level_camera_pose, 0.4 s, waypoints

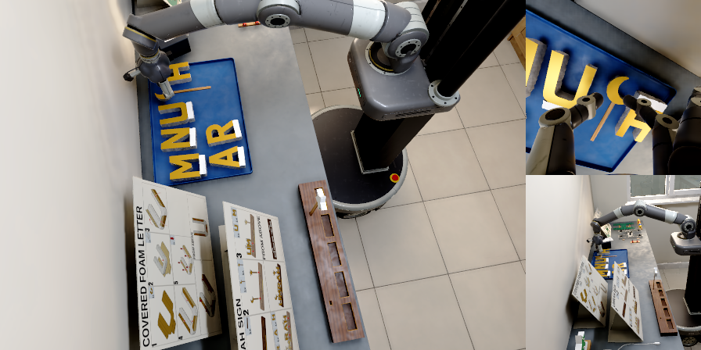R -348 1059 723, -5 100 2, -55 -5 83, 32, tips 0 -29 176, 30 124 158, 0 27 178, -30 122 159. Base. Camera 1125, 0 94 35, 100 0 0
R413765431495600502445495583032t500500500i500500500m500500500r500500500 B500500500

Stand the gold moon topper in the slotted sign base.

R413774431494600503446494584033i500502499r500503497
